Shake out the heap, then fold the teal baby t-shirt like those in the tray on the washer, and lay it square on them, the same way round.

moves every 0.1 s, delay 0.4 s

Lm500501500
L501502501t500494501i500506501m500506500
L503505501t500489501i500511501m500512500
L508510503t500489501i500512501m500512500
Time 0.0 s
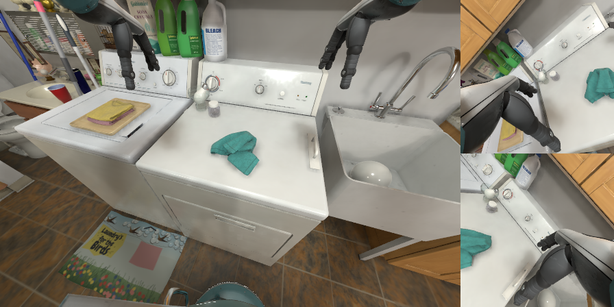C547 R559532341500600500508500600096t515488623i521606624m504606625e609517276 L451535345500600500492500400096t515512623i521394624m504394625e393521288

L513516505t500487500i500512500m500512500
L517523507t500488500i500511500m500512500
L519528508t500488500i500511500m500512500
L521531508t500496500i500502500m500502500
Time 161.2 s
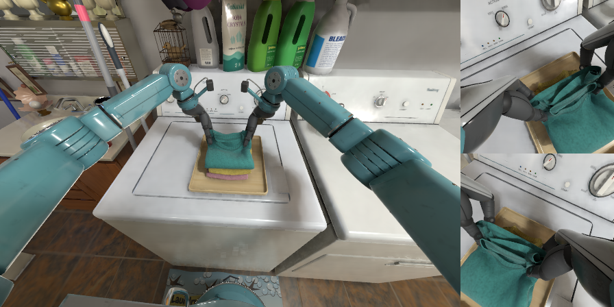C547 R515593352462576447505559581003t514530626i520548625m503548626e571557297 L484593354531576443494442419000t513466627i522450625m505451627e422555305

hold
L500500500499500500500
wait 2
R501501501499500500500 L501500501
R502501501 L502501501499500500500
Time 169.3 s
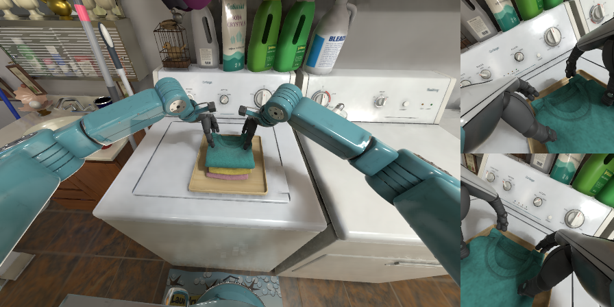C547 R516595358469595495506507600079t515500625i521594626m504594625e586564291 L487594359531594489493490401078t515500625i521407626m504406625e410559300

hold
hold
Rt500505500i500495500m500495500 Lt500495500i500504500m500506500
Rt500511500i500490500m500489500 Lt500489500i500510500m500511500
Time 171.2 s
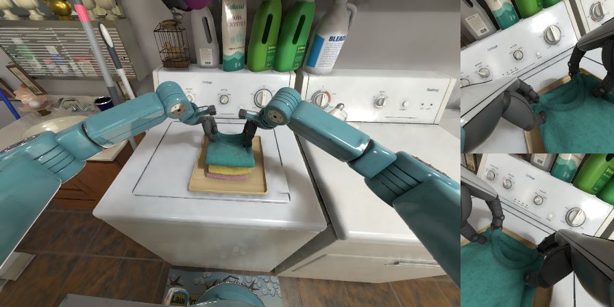C547 R516597358469595495506507600039t516520624i521572625m504575625e586565291 L487596359531594489493490401013t516463621i521438623m504432623e410560300

R500500501m500498500 Lt500502501
Rm500498500 Lm500501500
Lt500501500m500501500
hold
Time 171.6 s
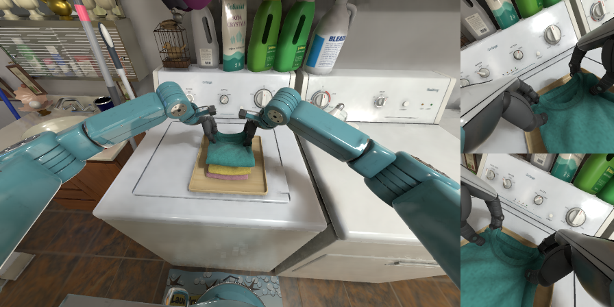C547 R516597358469595495506507600028t516525624i521567625m504570625e586565291 L486596360531594489493490401018t515470623i521437624m504436624e410560300

R500501501t499500500 L501501500t500501500
hold
Rt499499500i500501500 Lt500501500
hold
hold
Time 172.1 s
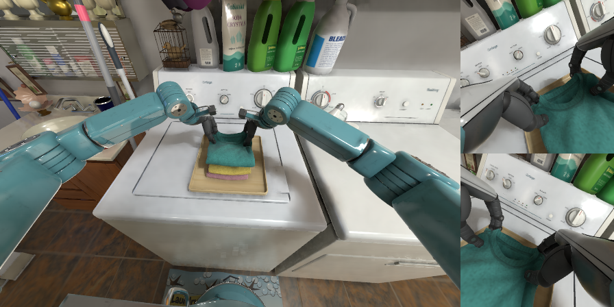C547 R516597359468595495506507600029t516524624i521567625m504568625e585565291 L487596360531594489493490401019t515471624i521436625m504437625e410560300

R500500499 L500500499
R500500497 L499500498
R500501497 L499500497
R500501497 L500500497
R500501496e503498500 L500501497
L500501497
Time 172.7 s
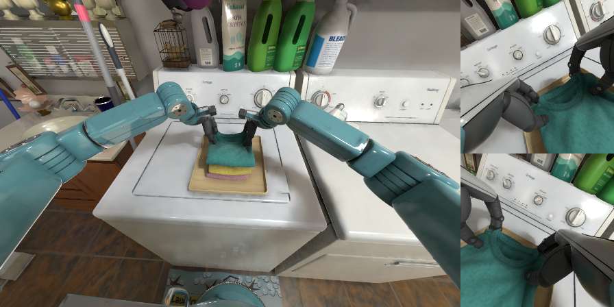C547 R516597359468595495506507600030t515523624i521568625m504567625e585565291 L487596359531594489493490401020t515472624i521436625m504437625e410560300

R499500498
hold
L499500500
R500501500
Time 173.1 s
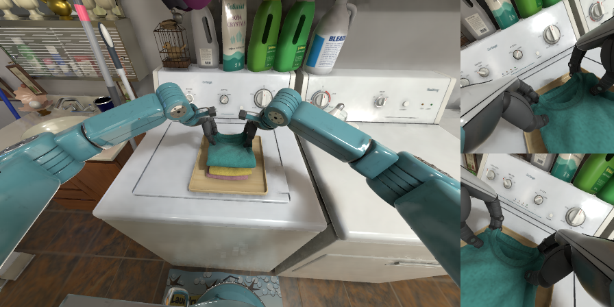C547 R516597357469595495506507600029t515523624i521568625m504567625e586565291 L487596358531594489493490401020t515472624i521436625m504437625e409560299

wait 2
R500499500 L500499500
R500498501 L500497501
R500496502 L500495502
R500494504 L501494504
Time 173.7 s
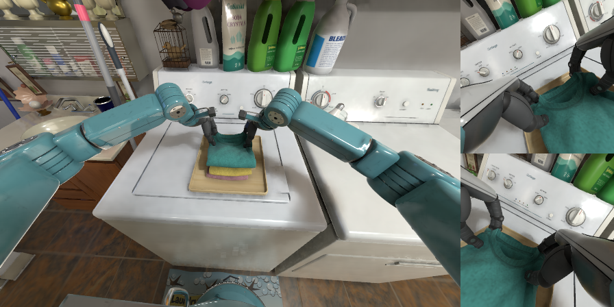C547 R516597357468595495506507600029t515523624i521568625m504567625e587565291 L486596358531594488493490401020t515472624i521436625m504437625e409560299

R500494509 L501494508
R501494513 L501495513
R501496518 L501496517e510492506
R501497521 L502498519
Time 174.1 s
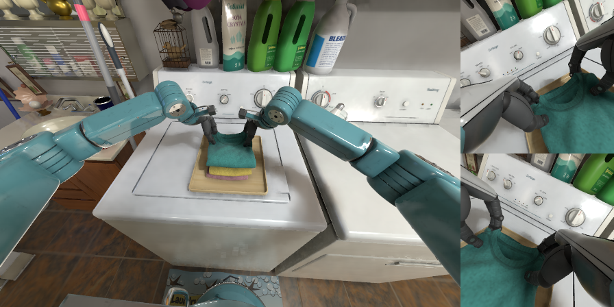C547 R516595357469595495506507600030t515523624i521568625m504567625e586564291 L486595358531595488493490401020t515472624i521436625m504437625e409560300

R501498519 L501498519
R502497515 L500498518
R503489510t500495501i500508501m500508501 L499492514t500506501i500492501m500492501
R504482505t500493501i500510501m500511501 L498486508t500511501i500487501m500486501
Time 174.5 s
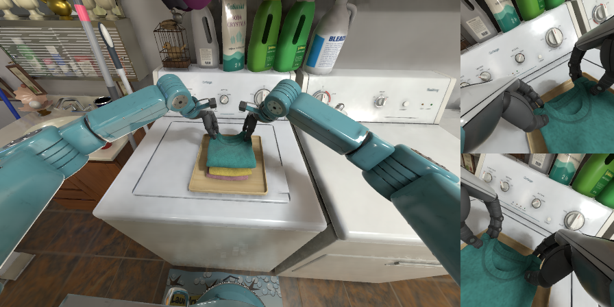C547 R516594364469595495506508600030t515523624i521568625m504567625e584563293 L487593364531595488493490401020t515472624i521436625m504437625e412558301

R504480500501500499500i500508500 L497482503t500511500i500488500m500487500
R505482498 L496482499501500501500t500507500i500493500
R507484494501500499500 L494483495502500502500
R509484491501500499500 L492484492503500502500
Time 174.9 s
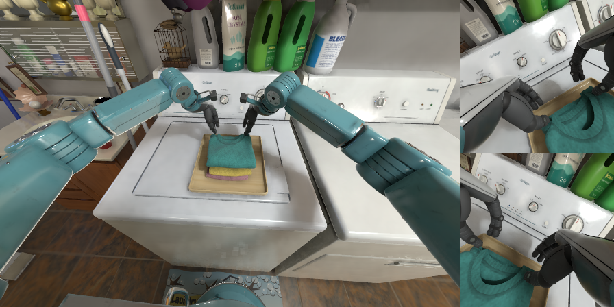C547 R517590369468595495506507600037t515520624i521572626m504572625e580560294 L487591371531594488493490401027t515475624i521432625m504433625e416556303

R510485488501500498500 L491485490503500501500
R509486487501500498500 L490486488502500501500
R509487486501500499500 L489487488502500501500
R509489487501500499500 L490488489502500501500
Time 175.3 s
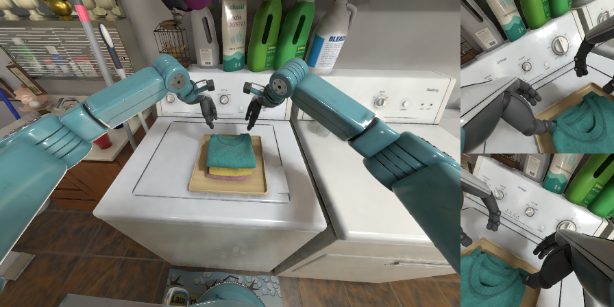C547 R520583368470595496506506600047t515516625i521578625m504578626e582556295 L485583370529595490493492401046t515484624i521423626m504422625e415553304

R506493492 L494493493
R502498497 L498497497
L500500500500500500500
hold
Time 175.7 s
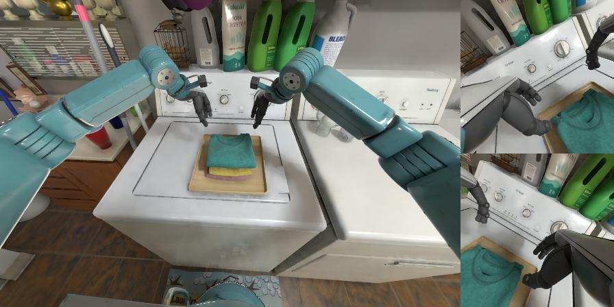C547 R524577362472596498507504600047t515516625i521578625m504578626e587555293 L480577365528596494494496400046t515484624i521423626m504422625e409551301

R501499499t500498500i500502500m500501500 L499500499t500502500i500498500m500498500
R504495495500500499500t500493500i500507500m500507500e506494499 L496496495500500501500t500508500i500492500m500492500
R507492490501500498500t500489500i500511500m500511500 L493491491501500502500t500511500i500489500m500489500
R509490487501500497500 L491489488501500503500t500509500e489491495
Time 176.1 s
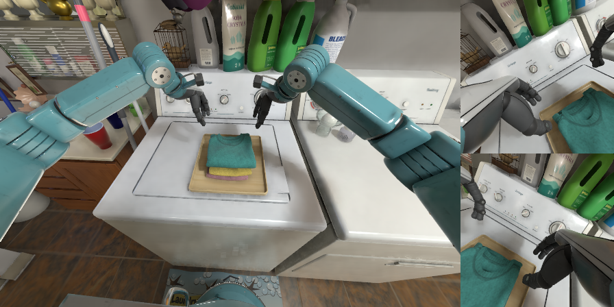C547 R525576361472596499507503600047t515516625i521578625m504578626e589555292 L479576364527596495494497400046t515484624i521423626m504422625e407550300

R509489486500500497500 L490489487501500503500
R509490486500500497500 L489491487501500503500
R509491485501500497500 L490491486501500502500
R510491485 L490491486501500502500
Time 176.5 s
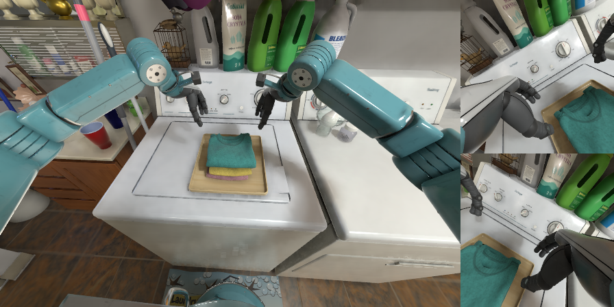C547 R527574358474597499507502600063t515508625i521586626m504587626e592553292 L477573361526597496494498400064t515492624i521414626m504413625e406549300

R510491485500500498500 L490492486500501503500
R509493486500499497500 L490493487500500503500
R507495487 L492494489501500502500
R506496490500500498500 L493496491
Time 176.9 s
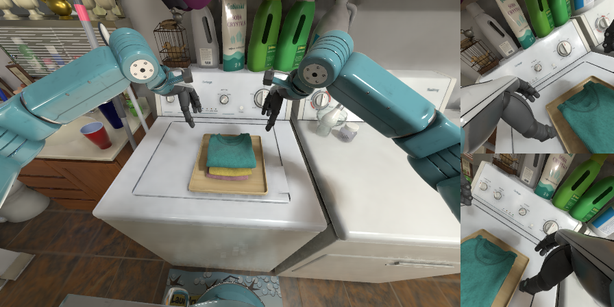C547 R531569352478598501507501600069t515505625i521589625m504589626e596551290 L473569356522598498494499400069t515495624i521411626m504411625e401546297

R505497492 L495497492500500501500
R503498495500500499500 L496498495
R502499497 L498499497500500501500
hold
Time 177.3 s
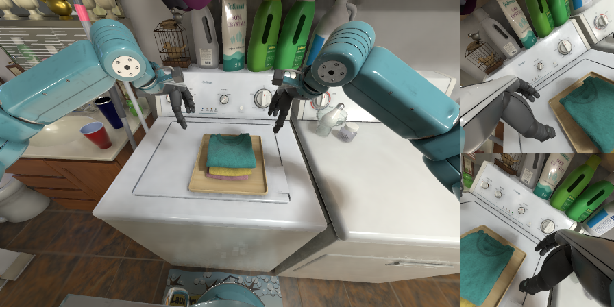C547 R534567346481598501506500600069t515505625i521589625m504589626e600549288 L469567351519598499494500400069t515495624i521411626m504411625e397545295

hold
hold
L501500499500502500500t500494500i500504500m500506500
L502500498500503500500t500489500i500510500m500511500
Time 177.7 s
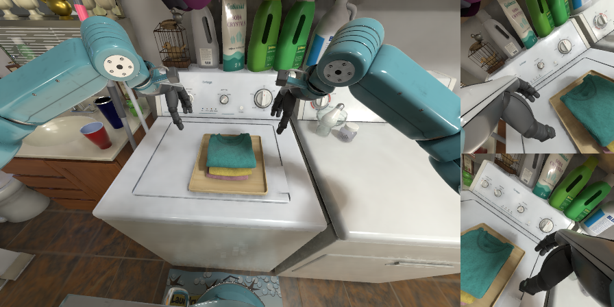C547 R536566344482598501506500600069t515505625i521589625m504589626e602549287 L467566349518598499494500400069t515495624i521411626m504411625e395544293

L504501497500506501500t500488500i500511500m500511500
L506502496501509502500t500497500i500501500m500501500
L508503495501512502500t501486498i500508499m500504499
L510503493501514502500t500498500i500503500m500503500
L511504492502516502500t500491499i500508499m500505500
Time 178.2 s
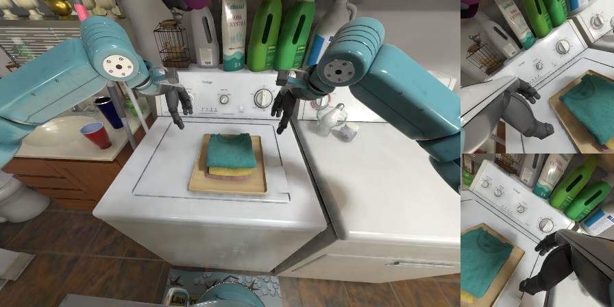C547 R536566344482598501506500600069t515505625i521589625m504589626e602549287 L468566348517598499491500400054t515488625i521418626m504419625e395544293

L512505492502518502500t499504500i500499500m500501500
L511506493501518502500t500504500
L511506493501518502500m500499500
L511507492502518502500e502502501
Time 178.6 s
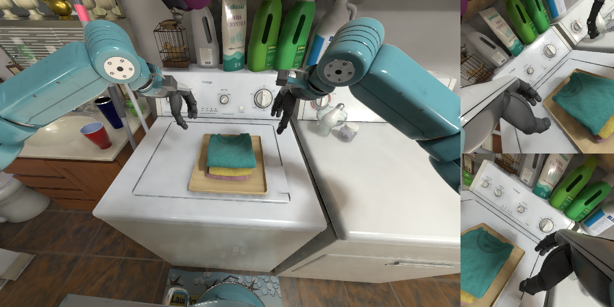C547 R536566344482598501506500600069t515505625i521589625m504589626e602549287 L471567346514599498473501404040t516479624i521425625m504424625e395545293

L511508492502518502500e502501501
L511508493502517502500
L511509493501517502500
L510509493501518502500
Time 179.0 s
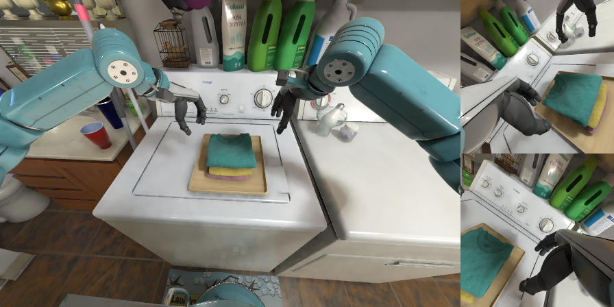C547 R536566344482598501506500600069t515505625i521589625m504589626e602549287 L476570342510599497448502415043t515482624i521424625m504424625e396547294

L510510493502518502500
L510510493502518502500
L510510493501517502500
L510510493501517502500
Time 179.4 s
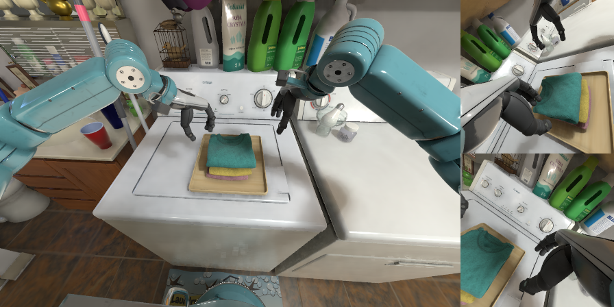C547 R536566344482598501506500600069t515505625i521589625m504589626e602549287 L480573339506600497428502431044t515483624i521424625m504424625e397548295

L510510493502518502500
L509511494501518502500
L509513494500518501500
L508514494500517500500
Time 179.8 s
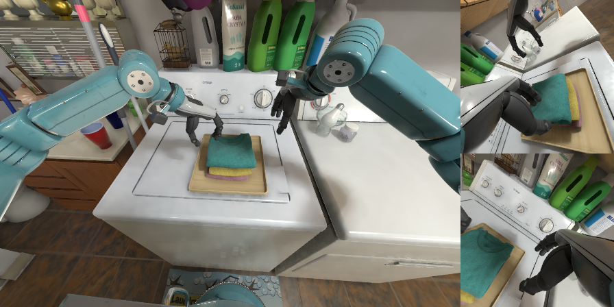C547 R536566344482598501506500600069t515505625i521589625m504589626e602549287 L485578336502600499412501452044t515483624i521424625m504424625e400551296

L508513494500516500500
L506511496500513500500
L505510497500510500500
L503507498500507500500
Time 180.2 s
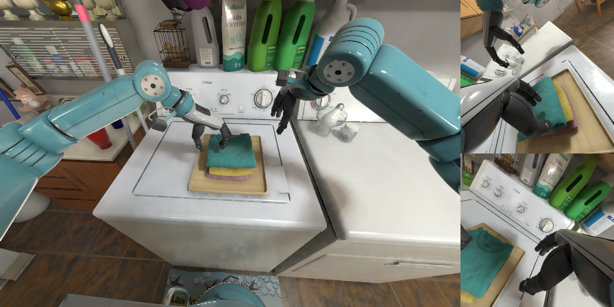C547 R536566344482598501506500600069t515505625i521589625m504589626e602549287 L488583333500600500403500477044t515483624i521424625m504424625e403553298

L502504498500504500500
L501503499500502500500
L500504500
L500506500
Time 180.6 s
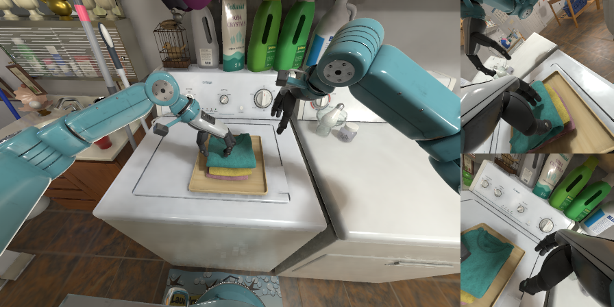C547 R536566344482598501506500600069t515505625i521589625m504589626e602549287 L491587332500600500400500495044t515483624i521424625m504424625e407557299

L500508500
L500509500
L500509500e498501499
L500509500
